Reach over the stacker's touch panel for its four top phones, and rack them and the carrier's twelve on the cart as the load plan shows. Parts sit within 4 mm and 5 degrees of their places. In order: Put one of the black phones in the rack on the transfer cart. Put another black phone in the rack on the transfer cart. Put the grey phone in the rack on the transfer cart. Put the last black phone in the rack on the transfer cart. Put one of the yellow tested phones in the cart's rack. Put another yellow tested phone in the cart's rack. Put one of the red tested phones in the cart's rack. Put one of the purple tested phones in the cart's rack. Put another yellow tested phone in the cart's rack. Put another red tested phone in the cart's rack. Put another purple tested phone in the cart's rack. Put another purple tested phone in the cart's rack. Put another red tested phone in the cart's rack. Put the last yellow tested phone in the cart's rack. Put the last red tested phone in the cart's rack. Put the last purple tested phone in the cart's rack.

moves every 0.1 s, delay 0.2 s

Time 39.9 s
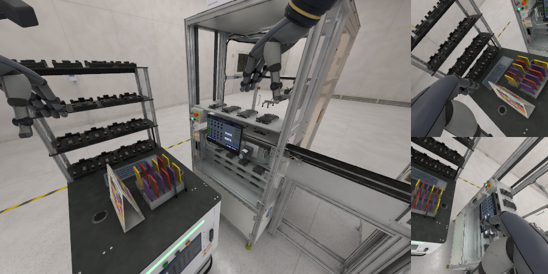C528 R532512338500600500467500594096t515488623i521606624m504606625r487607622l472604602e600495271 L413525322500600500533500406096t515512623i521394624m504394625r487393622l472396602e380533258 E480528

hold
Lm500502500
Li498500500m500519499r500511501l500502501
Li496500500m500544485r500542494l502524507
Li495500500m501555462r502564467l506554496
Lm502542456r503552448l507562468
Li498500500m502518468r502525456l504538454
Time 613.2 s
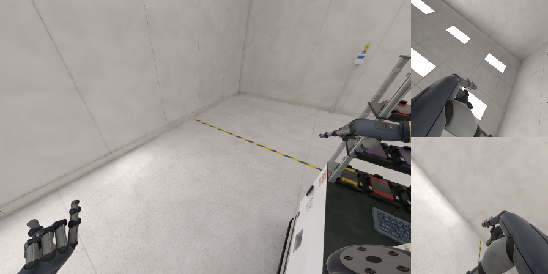C534 R620574349485589544421463548072t515488623i515606624m507544574r490540566l479539560e621513252 L412580292462445574410539482072t515512623i515394623m506456574r490459566l478461559e435629180 E480534

hold
hold
R500500500
hold
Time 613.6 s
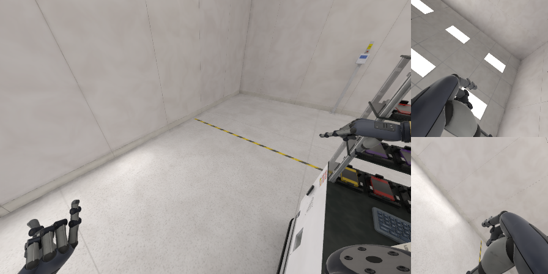C534 R620574349485589543421463548072t515488623i515606624m507544574r490540566l479539560e621513251 L412581291462445574410539482072t515512623i515394623m506456574r490459566l478461559e436629178 E480534

hold
hold
hold
hold
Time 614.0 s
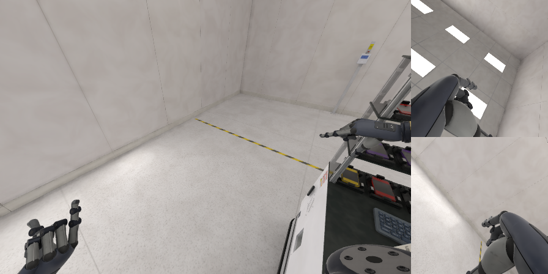C534 R620574349485589544421463548072t515488623i515606624m507544574r490540566l479539560e621513251 L412581292462445574410539482072t515512623i515394623m506456574r490459566l478461559e436629178 E480534

hold
B500500500
B499500498
B495500489
B488500475
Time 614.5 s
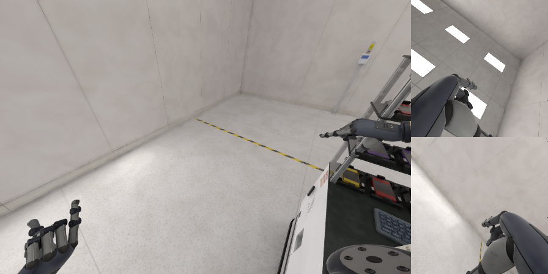C534 R620574349485589544421463548072t515488623i515606624m507544574r490540566l479539560e621513251 L412581292462445574410539482072t515512623i515394623m506456574r490459566l478461559e436629178 E480534

R502499497 B480501459
L502498497 B473501444
L503498497 B468502432
R502499497 B464503423
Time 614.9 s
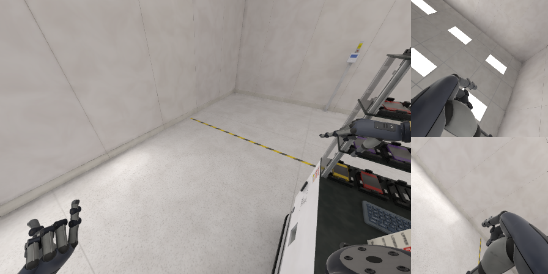C535 R620574348485589543421463548072t515488623i515606624m507544574r490540566l479539560e622513249 L412581291461445574410539482072t515512623i515394623m506456574r490459566l478461559e436629177 E480534

B462504418
R499500499 B461504418
R499499498 B461504421
B463504426
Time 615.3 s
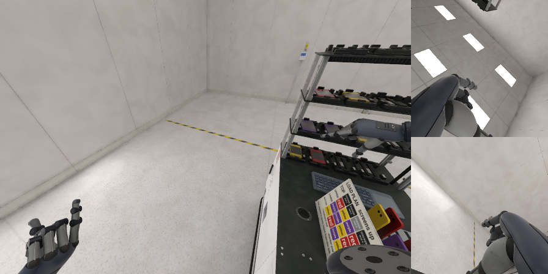C534 R620574348485589543421463548072t515488623i515606624m507544574r490540566l479539560e621513250 L412581292462445574410539482072t515512623i515394623m506456574r490459566l478461559e435629178 E480534

B467503434
R498500501 B471503445
B477502457
R497500503 B485502471
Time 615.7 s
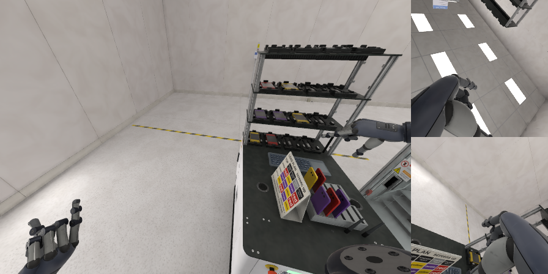C534 R620574348484589544421462548072t515488623i515606624m507544574r490540566l479539560e621513251 L412580292462445574410539482072t515512623i515394623m506456574r490459566l478461559e435629179 E480534

L498501501 B493502488
R497501505
hold
hold
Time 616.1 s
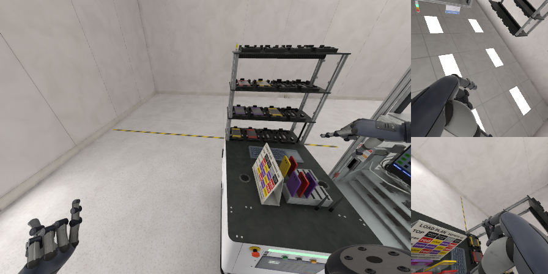C534 R620573349484588544421462548072t515488623i515606624m507544574r490540566l479539560e621513252 L412580292461445574410539482072t515512623i515394623m506456574r490459566l478461559e435629179 E480534

hold
hold
hold
L499500500
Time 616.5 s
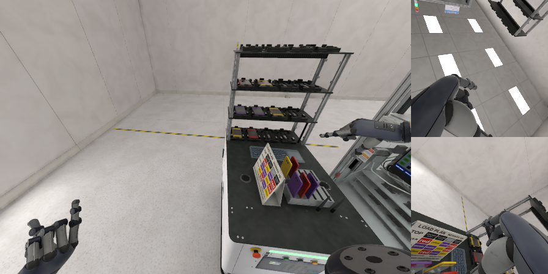C534 R620574349485589543421463548072t515488623i515606624m507544574r490540566l479539560e621513251 L412581292461445574410539482072t515512623i515394623m506456574r490459566l478461559e436629178 E480534

hold
hold
B500500500
hold
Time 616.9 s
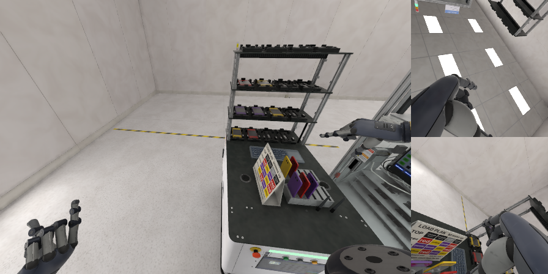C534 R620574349485589543421463548072t515488623i515606624m507544574r490540566l479539560e621513251 L412581291462445574410539482072t515512623i515394623m506456574r490459566l478461559e436629178 E480534

R499500500t500503501i500497501
R494502505496502503500t500505501i500495501
R488505509492505506500i500496501
R485509512489508508500t500505501i500495501
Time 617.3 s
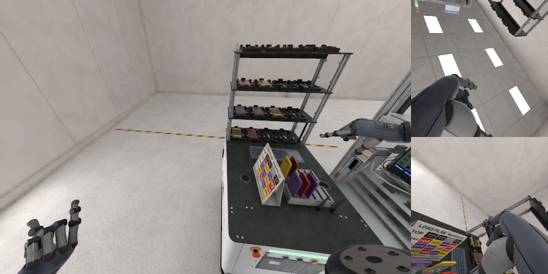C534 R620574349485589544421463548071t515488623i515605624m507544574r490540566l479539560e621513251 L412580291462445574410539482072t515512623i515394623m506456574r490459566l478461559e436629178 E480534

R486510512488509510500t500505501i500494501
R493511509487511510500t500512502i500487502m500500498r500500498l500500498
R500512506487511509500t500503501i500497501m499500500r499500500l500500499
R507513503488512509500t500510501i500491501m500500498r500500498l500500498
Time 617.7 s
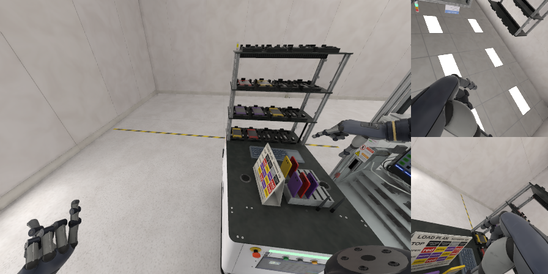C534 R614577353478592532431462561061t516494625i515598626m507544574r490540566l479539560e620511257 L412581291461445574410539482072t515512623i515394623m506456574r490459566l478461559e436629178 E480534

R512514501488513509500t500495499i500506499m500500501r500500501l500500501
R516516500488513508500
R517517500488513508500
R518518500488513508500
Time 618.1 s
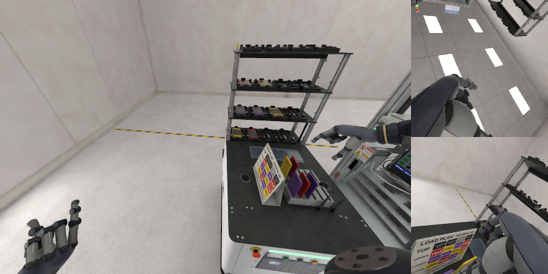C534 R616583354469593519448467579049t516503626i515590627m506544573r490540565l479539558e620511263 L412580291461445574410539482072t515512623i515394623m506456574r490459566l478461559e436629178 E480534

R518519501488513507500
R518521501487513507500
R519522501487513508500
R520523502488512508500
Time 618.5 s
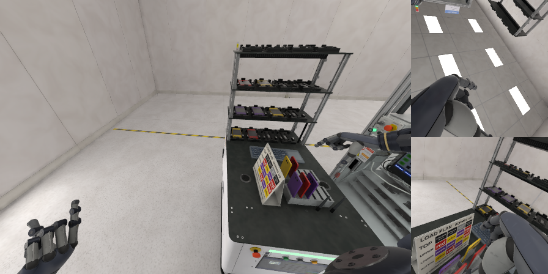C534 R623590354461592509468477592059t516496625i515597626m506544574r490540566l479539559e620514269 L412580291462445574410539482072t515512623i515394623m506456574r490459566l478461559e436629178 E480534

R521523502488512507500
R521524502488513507500
R521526503488513507500
R520530503488512507500
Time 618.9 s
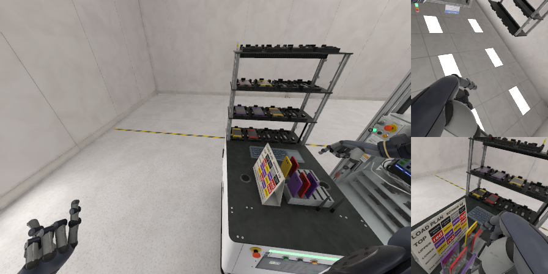C534 R632600354451587500488493599059t516496625i515597626m506544574r490540566l479539559e621520277 L412580291462445574410539482072t515512623i515394623m506456574r490459566l478461559e436629178 E480534

R517535503488512507500
R510541502491509505500
R503544502495505503500
R497541501
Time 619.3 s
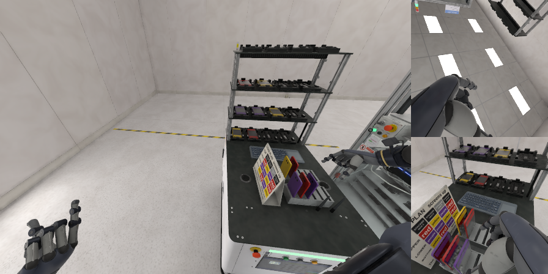C534 R640612355441581495506511599059t516496625i515597626m506544574r490540566l479539559e624532284 L412580291462445574410539482072t515512623i515394623m506456574r490459566l478461559e436629178 E480534

R494535500500501500500
R495521501
hold
hold
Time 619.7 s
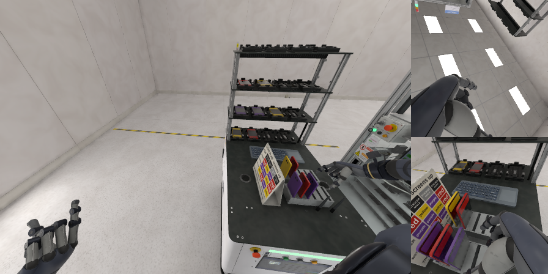C534 R639630355438578494510516598059t516496625i515597626m506544574r490540566l479539559e626546285 L412580291462445574410539482072t515512623i515394623m506456574r490459566l478461559e436629178 E480534

hold
hold
hold
hold
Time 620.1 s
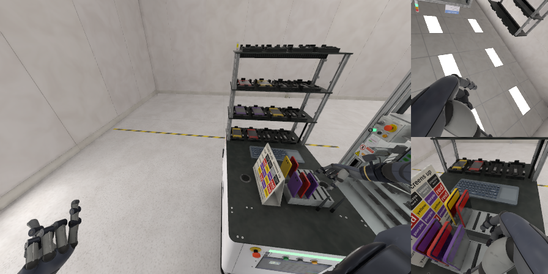C534 R639632356439579494510515598059t516496625i515597626m506544574r490540566l479539559e626547285 L412580291462445574410539482072t515512623i515394623m506456574r490459566l478461559e436629178 E480534

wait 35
R491512499
R483523499500500499500
R480527500
R482523501
R484520499
